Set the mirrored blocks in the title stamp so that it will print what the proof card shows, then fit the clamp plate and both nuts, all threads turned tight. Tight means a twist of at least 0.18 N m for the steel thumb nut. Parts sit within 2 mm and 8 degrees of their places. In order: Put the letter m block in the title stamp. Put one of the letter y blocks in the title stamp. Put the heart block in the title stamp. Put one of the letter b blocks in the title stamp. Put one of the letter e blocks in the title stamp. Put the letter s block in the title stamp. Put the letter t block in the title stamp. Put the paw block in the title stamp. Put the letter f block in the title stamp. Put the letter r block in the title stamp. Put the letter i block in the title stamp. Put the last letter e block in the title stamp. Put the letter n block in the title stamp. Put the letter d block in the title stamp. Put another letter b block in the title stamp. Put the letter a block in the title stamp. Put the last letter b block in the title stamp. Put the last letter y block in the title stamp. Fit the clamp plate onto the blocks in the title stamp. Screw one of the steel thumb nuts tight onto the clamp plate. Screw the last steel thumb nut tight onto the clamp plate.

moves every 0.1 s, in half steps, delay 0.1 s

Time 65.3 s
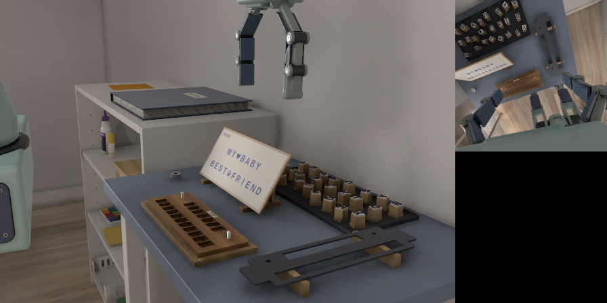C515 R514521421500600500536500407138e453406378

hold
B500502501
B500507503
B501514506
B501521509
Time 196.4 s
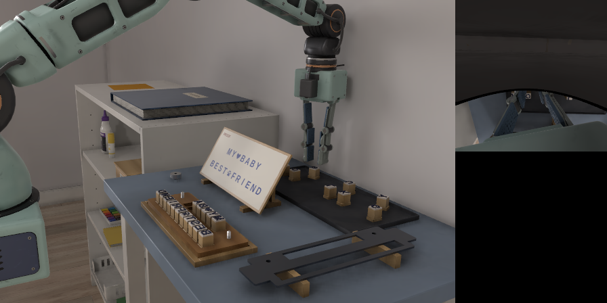C515 R549565497500600499569500428025e483477443

R500516500
R500526500
R500526500
R500520500
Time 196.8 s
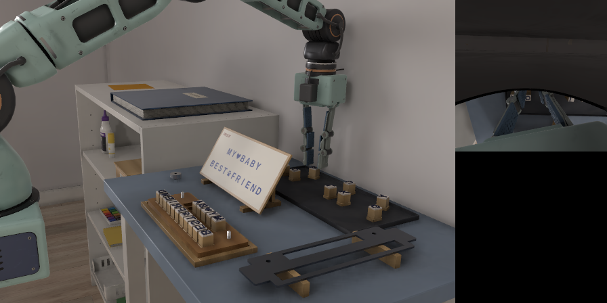C515 R549569497500600499569500428025e484479443

R500512500
hold
hold
R500500500500500500484
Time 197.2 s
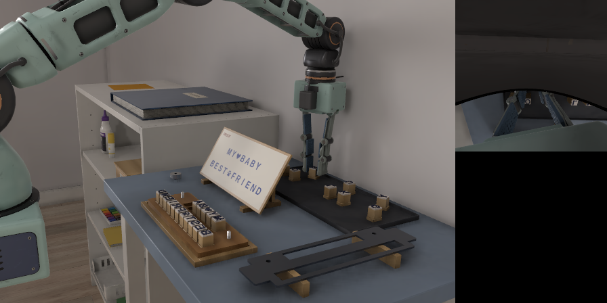C515 R549571497500600499569500428025e484479443

hold
hold
hold
R500494500
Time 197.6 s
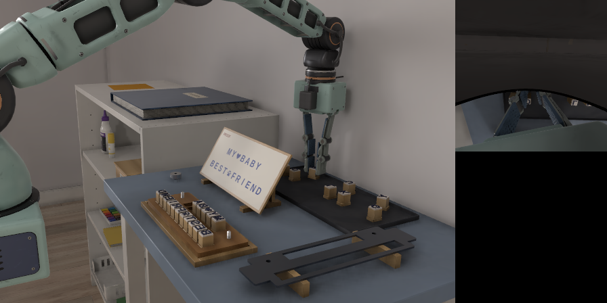C515 R549571497500600499569500428017e484479443

R500466500500498500500
R497434498500494500500
R485416490500482500500
R473416479500470500500
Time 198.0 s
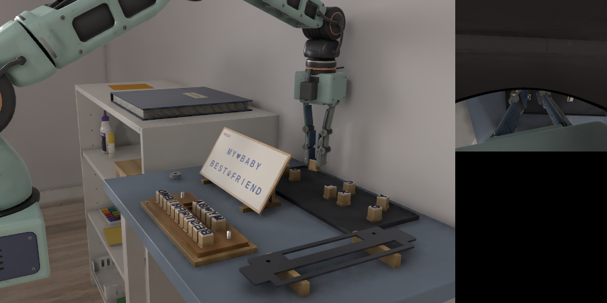C515 R548562497500600500572499430017e481474441

R457426464500464500500
R443438452499462502500
R433452448499464502500
R430466443499464502500
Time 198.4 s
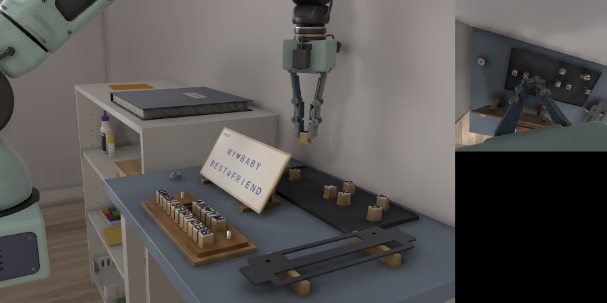C515 R538547489501600500588499452017e472456431

R426476441499464502500
R425482440499464502500
R423490439499464502500
R425496440499464502500
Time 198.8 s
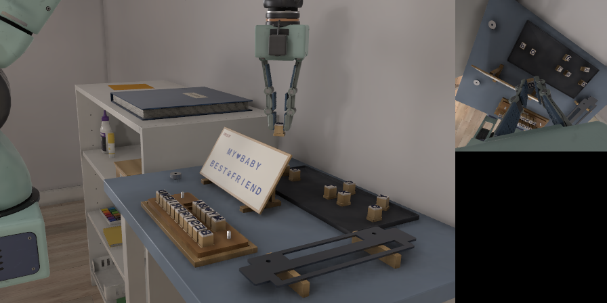C515 R522542476501600500597499477017e458443419

R424504437499464502500
R423508439499464502500
R425514440499466502500
R426522441498464503500
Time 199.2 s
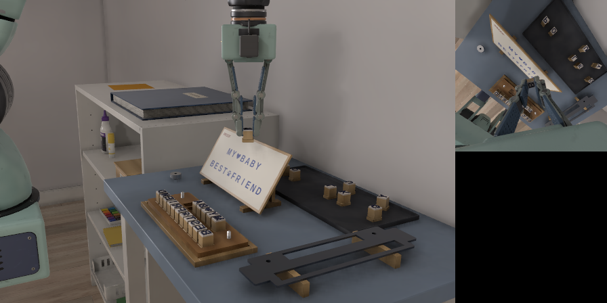C515 R506543462501600500600499504017e443435410

R429532441499464502500
R431540445499464502500
R438554452499464502500
R452568461499466502500
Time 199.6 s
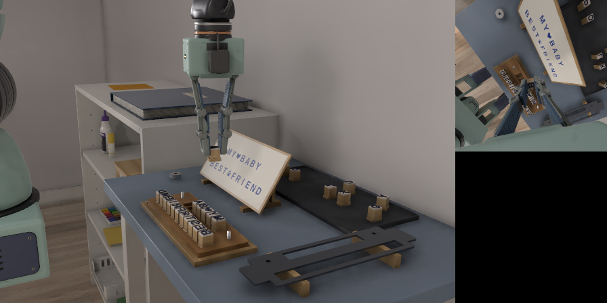C515 R491551450501600500595499531017e432432406

R472572477499478502500
R488566492500488500500
R496546499
R500524500
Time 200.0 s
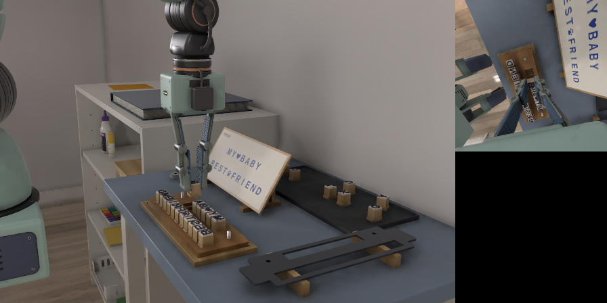C515 R486566446500600500589500545017e439433407

hold
R500502500
hold
hold
R500502500
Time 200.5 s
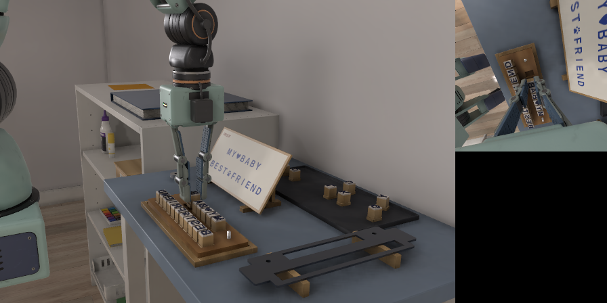C515 R486568446500600500589500545017e440434408

R501506498
R501508498
R500508500
R500508500
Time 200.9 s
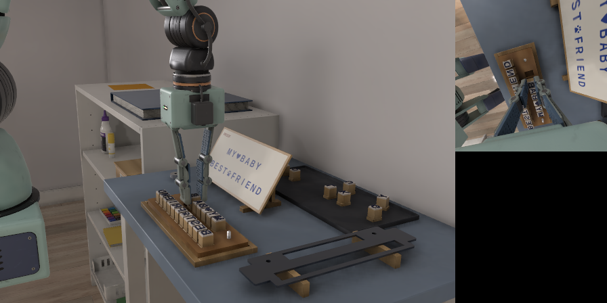C515 R486569445500600500589500545017e441434408

R500508500
R500506500
hold
hold
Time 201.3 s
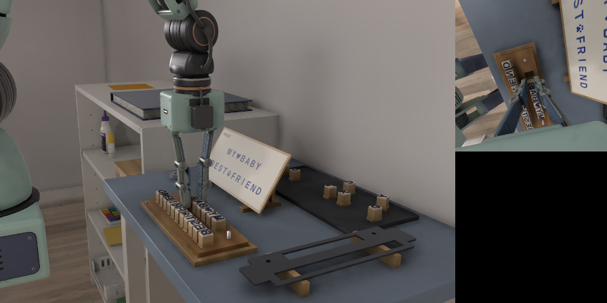C515 R486570445500600500589500545017e442434408

R500500500500500500510
R500500500500500500508
hold
hold
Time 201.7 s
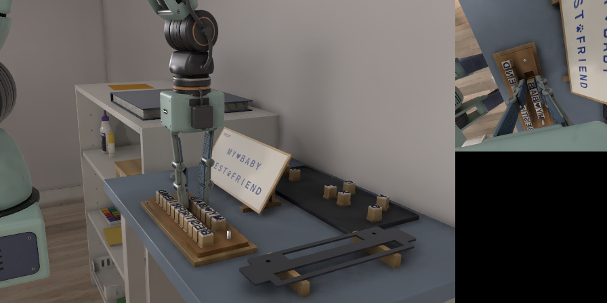C515 R486570445500600500589500545025e442434408

R500494500500502500500
R504466501500506500500
R511436502500512500500
R529420503500520500500
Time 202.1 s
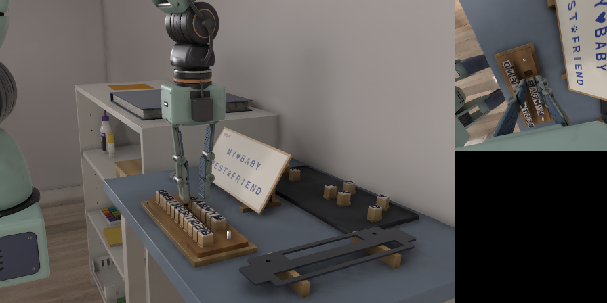C515 R487563446500600500591500540025e437433407

R554418505500530500500
R578434506499534502500
R590450505499534502500
R602464505500534500500
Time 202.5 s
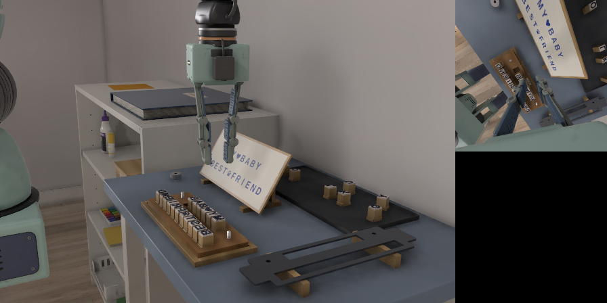C515 R501548447500600500598500518025e439433406

R604474507500534500500
R605484508498534499500
R608490507498534499500
R608496507501534498500
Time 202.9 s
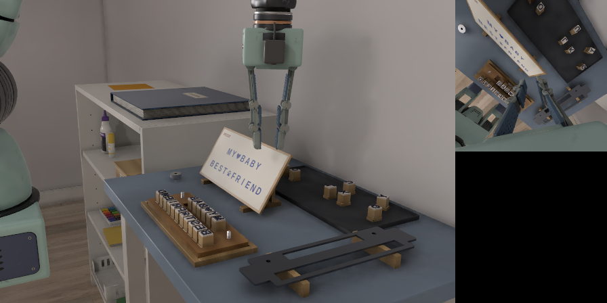C515 R524543449499600499600501492025e455439410

R607504506501532498500
R605512508499532497500
R605518508499532497500
R605524508499534497500
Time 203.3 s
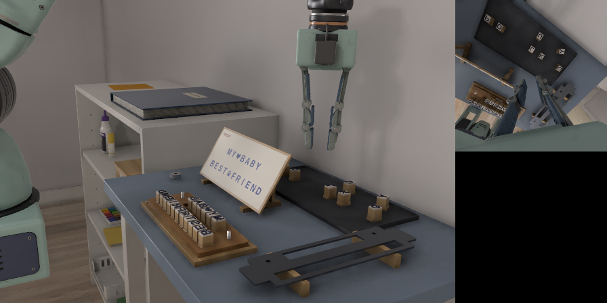C515 R547545450499600499595500468025e472451415

R603532508501534498500
R595546508501534498500
R583558505499532497500
R558564503501526496500
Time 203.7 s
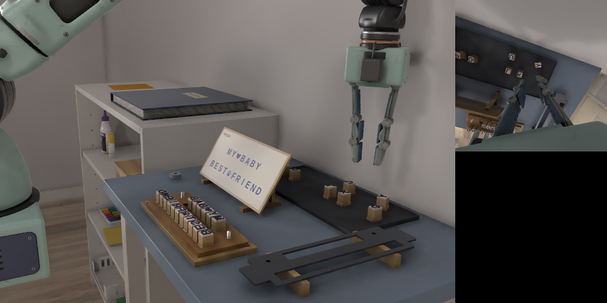C515 R567554452499600499584500445025e488469420

R534564503501520496500
R515544503
R505524503501502498500
R500510500
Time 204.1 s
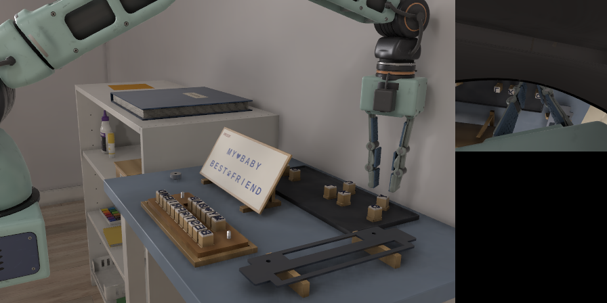C515 R572564452500600499578499438025e492476422

hold
hold
hold
R500510500
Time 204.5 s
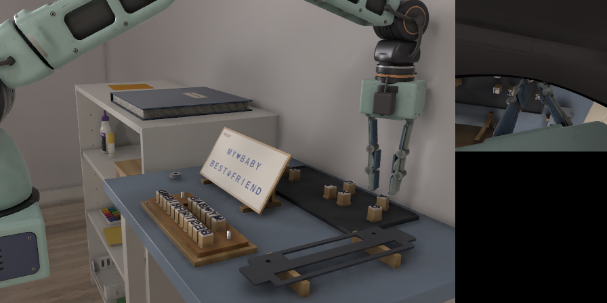C515 R572565452500600499579499438025e492476422

R500522500
R500526500
R500524500
R500516500
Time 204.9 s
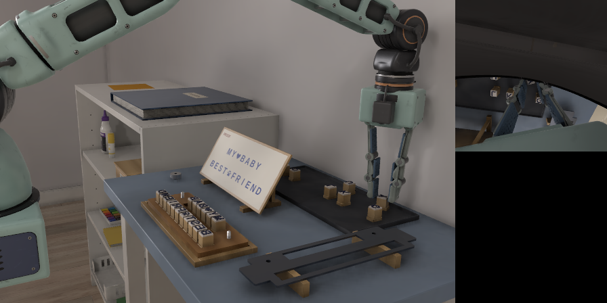C515 R572570452500600499579500438025e493478422

R502508501500500500484
hold
hold
hold
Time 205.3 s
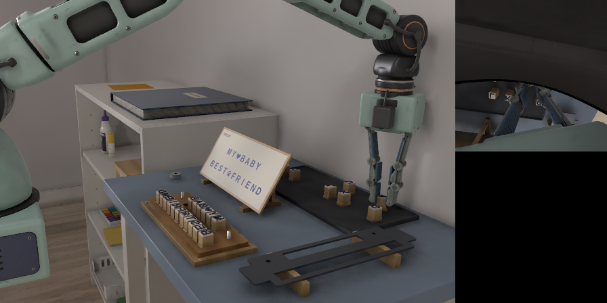C515 R572571452500600499579500438017e493478422

R498494499
R498466499500504500500
R494436501500510500500
R476418501500528500500
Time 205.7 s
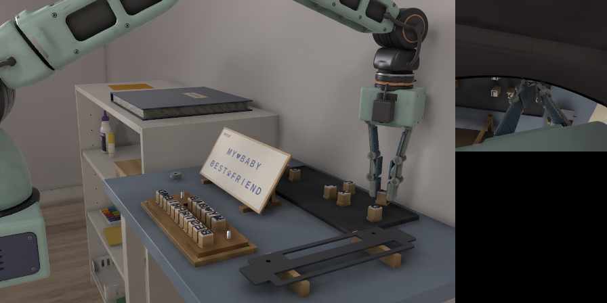C515 R572564452500600500576499435017e492475422

R452418499500546500500
R431428499500556500500
R415442498499558502500
R406458497499556502500
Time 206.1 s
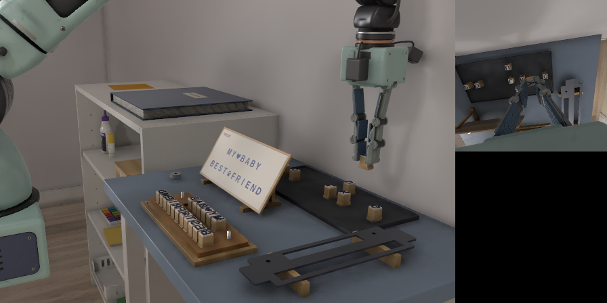C515 R558548452501600500546499411017e478458421

R401466497499558502500
R398474497501558503500
R397480499501558503500
R397486499499558502500
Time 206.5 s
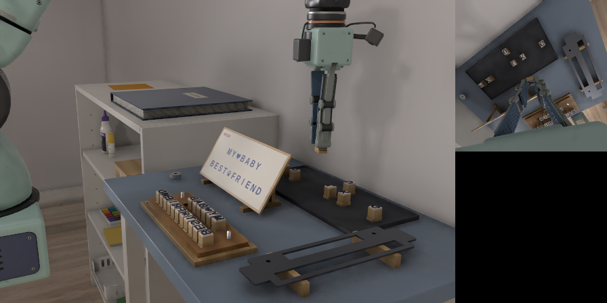C515 R536543451501600500505500400017e459443419

R396490501499558502500
R396498498501558503500
R394504497501558503500
R396510498499558502500
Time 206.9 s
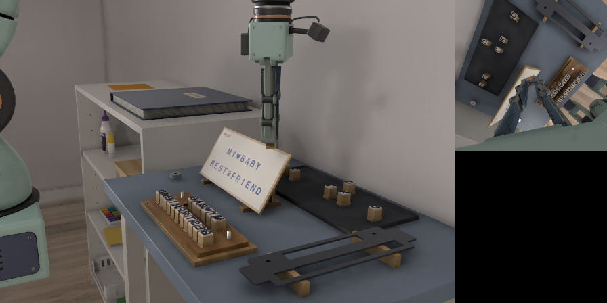C515 R513542451501600500462500408017e442435415

R400518498499556502500
R403530498499558502500
R407542498499558502500
R419562499502558501500
